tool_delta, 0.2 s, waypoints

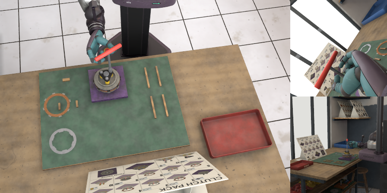R -90 927 586, 73 0 -69, -69 0 -73, 11, tips 17 28 106, 17 66 108, 6 43 74, -10 40 66, -22 39 60. Base. Camera 1949, 4 90 42, 100 -4 0

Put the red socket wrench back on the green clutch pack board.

R500500508500500500501t500500500i500500500m500500499r500499500l500499500 B500500500
